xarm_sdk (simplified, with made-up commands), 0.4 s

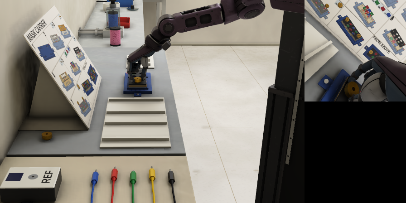R 98 -527 45, 0 0 -100, 71 -71 0, 7, tips 4 26 105, 20 53 105, 6 37 59, -8 33 54, -17 33 48. Base. Camera 1046 426 522, -67 -63 -38, -69 73 1
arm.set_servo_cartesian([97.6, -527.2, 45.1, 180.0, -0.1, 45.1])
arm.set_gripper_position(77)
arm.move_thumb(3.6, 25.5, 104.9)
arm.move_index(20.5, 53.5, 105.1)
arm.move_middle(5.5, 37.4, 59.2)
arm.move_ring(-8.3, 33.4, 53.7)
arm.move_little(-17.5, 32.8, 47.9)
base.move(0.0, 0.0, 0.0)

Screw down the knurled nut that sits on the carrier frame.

arm.set_servo_cartesian([97.7, -527.0, 45.4, 180.0, -0.1, 45.0])
arm.set_gripper_position(0)
arm.move_thumb(14.6, 34.5, 102.9)
arm.move_index(13.4, 46.5, 103.3)
arm.move_ring(-8.3, 33.4, 53.8)
arm.move_little(-17.1, 32.8, 47.9)
